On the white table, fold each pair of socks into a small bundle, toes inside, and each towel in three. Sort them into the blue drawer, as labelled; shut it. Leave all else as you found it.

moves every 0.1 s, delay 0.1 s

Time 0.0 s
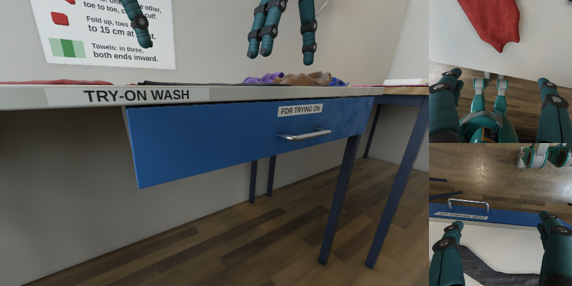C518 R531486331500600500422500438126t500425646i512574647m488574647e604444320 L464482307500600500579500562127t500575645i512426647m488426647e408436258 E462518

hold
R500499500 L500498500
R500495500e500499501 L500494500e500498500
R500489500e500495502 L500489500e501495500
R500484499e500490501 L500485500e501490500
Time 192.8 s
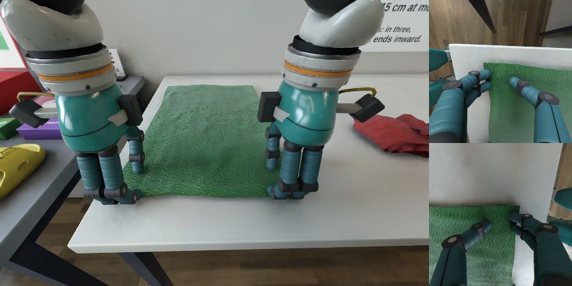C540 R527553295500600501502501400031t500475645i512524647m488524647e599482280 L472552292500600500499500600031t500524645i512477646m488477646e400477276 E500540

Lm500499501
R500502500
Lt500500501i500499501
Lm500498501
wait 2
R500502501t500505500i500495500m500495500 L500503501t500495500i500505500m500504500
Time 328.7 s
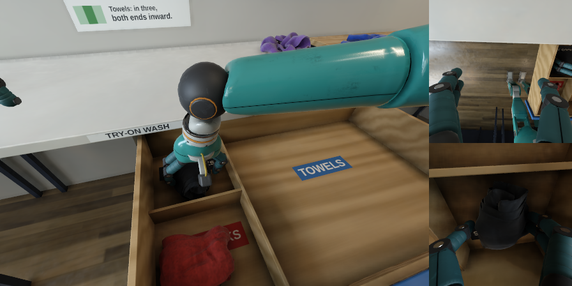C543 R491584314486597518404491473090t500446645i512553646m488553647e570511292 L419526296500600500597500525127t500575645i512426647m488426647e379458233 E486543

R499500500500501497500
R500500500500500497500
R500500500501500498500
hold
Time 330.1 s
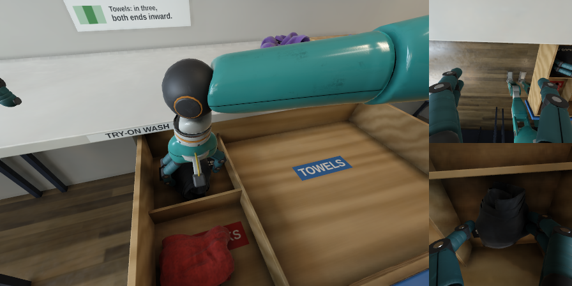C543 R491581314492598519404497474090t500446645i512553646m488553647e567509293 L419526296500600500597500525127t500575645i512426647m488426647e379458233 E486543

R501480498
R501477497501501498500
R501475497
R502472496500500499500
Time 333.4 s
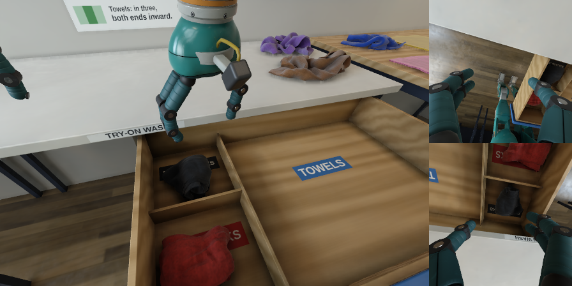C543 R499542312494599511414500449087t500447645i512552646m488552647e577488302 L425526299500600500586500551093t500556646i512447647m488447647e382459238 E486543

R503487504498485499500 L512500506500485500500t500493501i500510500m500510500e507498510
R503488505498484498500 L512500507500484500500t500497500i500501500m500501500
R503489505498483498500 L513499507501484500500t500494500i500503500m500503500
R503490505499482499500 L514500506500483500500t500500499i500497500m500496500
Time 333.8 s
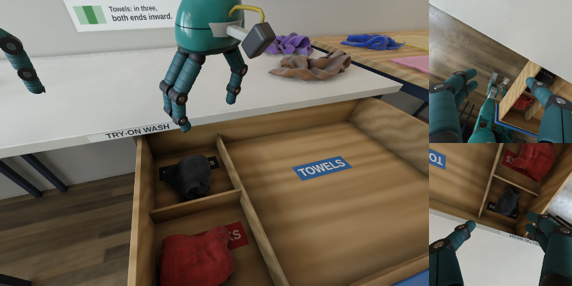C543 R500536314494600506428500430087t500447645i512552646m488552647e578483303 L430526302500600500572500570083t500552646i512452647m488452647e385459242 E486543

R503490506499482499500 L515500507500482500500
R502490506499482498500 L515499508500481500500
R502490506500482498500 L515499508501481500500
R502491507500481498500 L515500507501482500500
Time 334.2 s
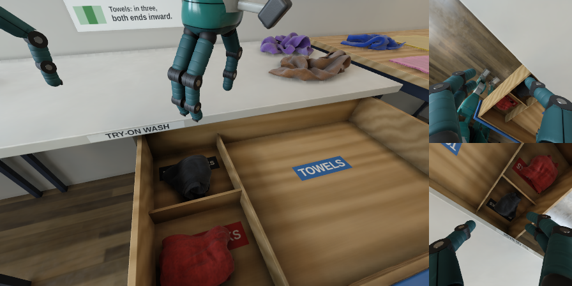C543 R502531316495600504453501412087t500447645i512552646m488552647e578479304 L437525305500600500547500588086t500552645i512450647m488449647e389460248 E486543

R502491507500481499500 L515500507500482500500
R501492507499482499500 L516500507500482500500
R501493508499483499500 L515499507500483500500
R500494507500484499500 L514500507500484500500
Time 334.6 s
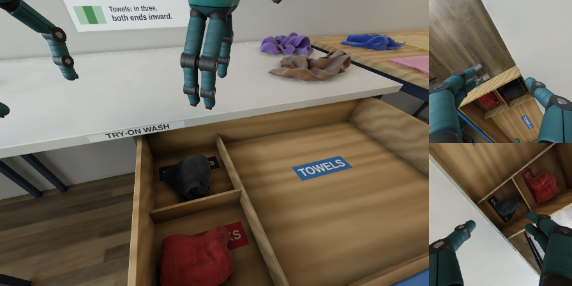C543 R502528319496600501475500403087t500447645i512552646m488552647e577476304 L443525308500600500525500597086t500552645i512450647m488449647e393460253 E486543

R500495507500485498500 L514500507500484500500
R500496507500485498500 L513500506501485500500
R500496507500486499500 L512499506501487500500
R500497506500488499500 L511500505500488500500
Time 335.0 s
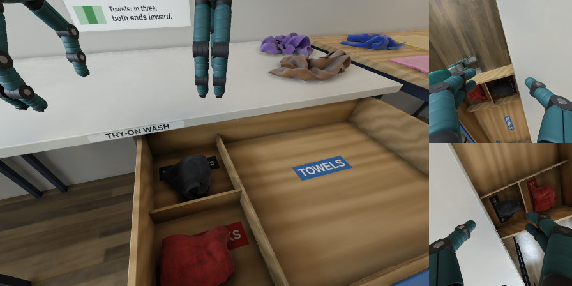C543 R502526322498600501498501400087t500447645i512552646m488552647e575474305 L449525311499600500502500600086t500552645i512450647m488449647e398461257 E486543

R499498505500489499500 L511500505500488500500
R499499505500489499500 L510500505500489499500
R499499505500490499500 L509499505500490500500
R499499505499490500500 L509499504500491500500
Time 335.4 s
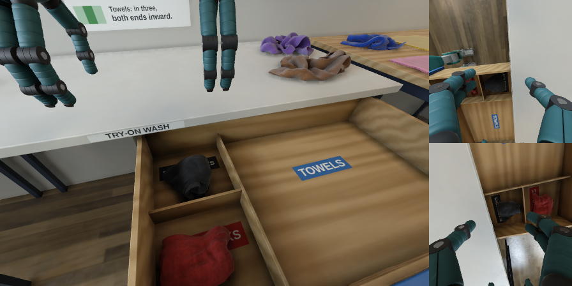C543 R502525325499600500515500401087t500447645i512552646m488552647e574473305 L453525313500600500484500599086t500552645i512450647m488449647e401461259 E486543

R499499505499491500500 L508500503501492500500
R500500503500495500500 L505500502500495500500
L502500501500498500500
R500500500
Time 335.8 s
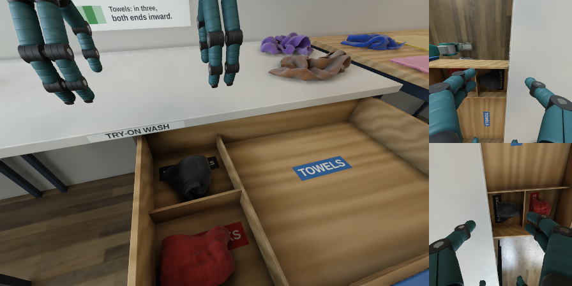C543 R502525326500600499525500403087t500447645i512552646m488552647e573473305 L456525314500600500475500597086t500552645i512450647m488449647e403461261 E486543

hold
hold
B500502500
B500505500
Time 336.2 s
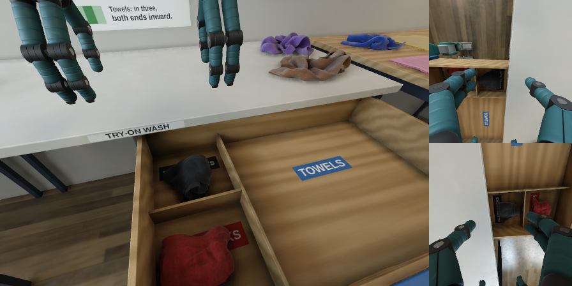C543 R502525326499600500525500403087t500447645i512552646m488552647e573473305 L456525314499600500475500597086t500552645i512450647m488449647e403461261 E486543

B500509500
B500513500
B500518500
B500521500
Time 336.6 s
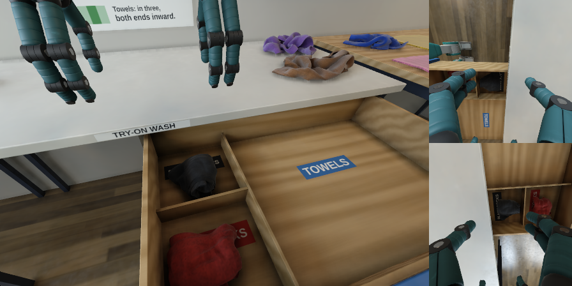C543 R502525326499600500525500403087t500447645i512552646m488552647e574473306 L456525314499600500475500597086t500552645i512450647m488449647e404461261 E486543

B500524500
B499527500
B499529500
B500532500
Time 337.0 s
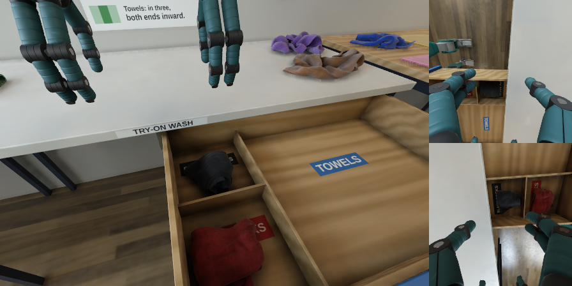C543 R502525326499600500525500403087t500447645i512552646m488552647e575473306 L456525314499600500475500597086t500552645i512450647m488449647e405461261 E486543

B500534500
B500536500
B500537500
B500538500
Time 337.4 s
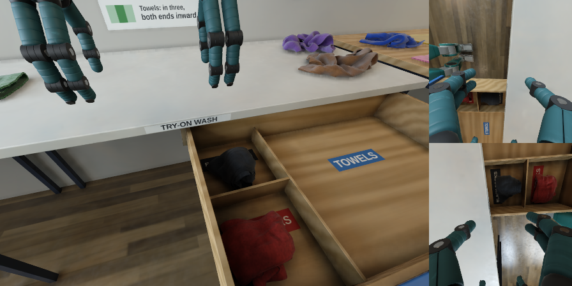C543 R502525326500600500525500403087t500447645i512552646m488552647e575473306 L456525314500600500475500597086t500552645i512450647m488449647e405461261 E486543

B500538500
B500538500
B500538500
B499537500
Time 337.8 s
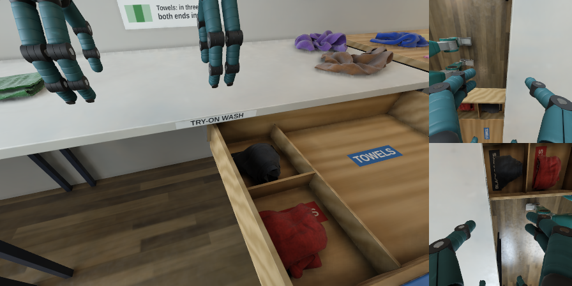C543 R502525326500600500525500403087t500447645i512552646m488552647e573473305 L456525314500600500475500597086t500552645i512450647m488449647e403461261 E486543

B499536500
B500535500
B500533500
B500531501
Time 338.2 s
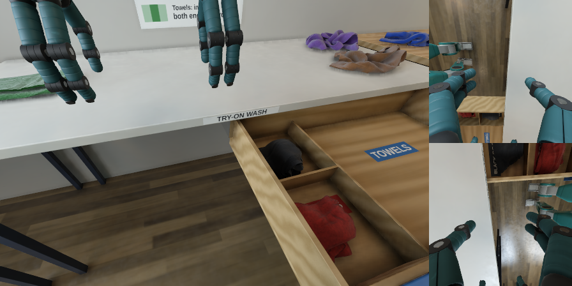C543 R502525326500600500525500403087t500447645i512552646m488552647e573473305 L456525314500600500475500597086t500552645i512450647m488449647e403461261 E486543

B500529501
B500526500
B500522499
B500518500
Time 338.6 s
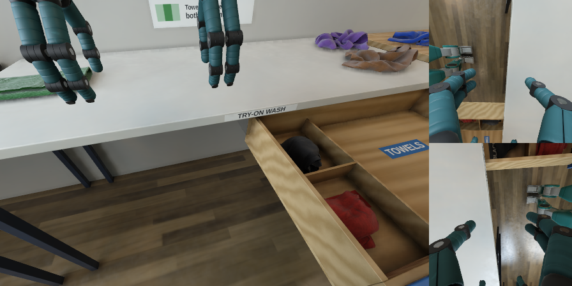C543 R502525326500600500525500403087t500447645i512552646m488552647e574473306 L456525314500600500475500597086t500552645i512450647m488449647e404461261 E486543

B500515500
B500512500
B500508500
B500504500
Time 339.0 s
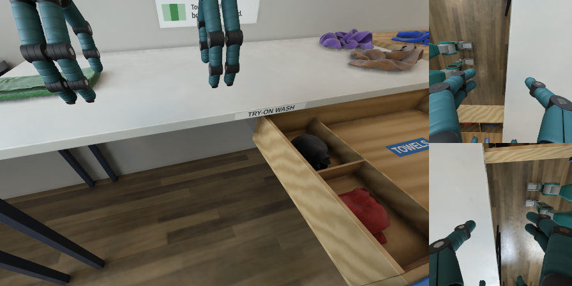C543 R502525326500600500525500403087t500447645i512552646m488552647e573473306 L456525314500600500475500597086t500552645i512450647m488449647e403461261 E486543

B500502500
B502504500
B505507500
B507512500
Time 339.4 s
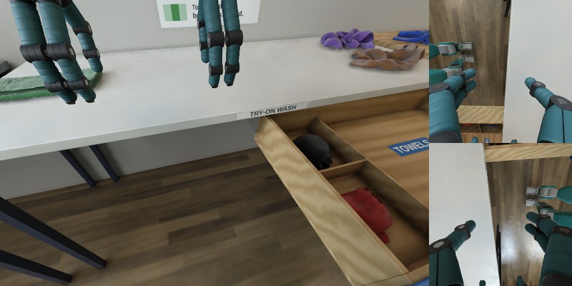C543 R502525326499600500525500403087t500447645i512552646m488552647e573473306 L456525314499600500475499597086t500552645i512450647m488449647e403461261 E486543

B509516500
B512519500
B514522500
B515525501
